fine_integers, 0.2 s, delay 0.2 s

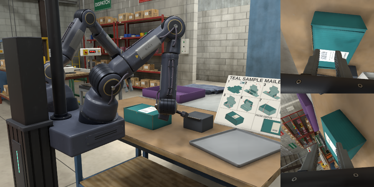R 407 -236 131, 75 58 -32, -42 4 -91, 33. L 483 91 187, -3 -42 -91, 100 -8 0, 28. Base. Camera -543 -927 443, 73 66 -19, 67 -74 -2
40735,-23616,13081,-15844,10817,-4187,3295,48256,9060,18679,20678,19040,-4505,2847,0,0,0

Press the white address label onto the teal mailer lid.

done
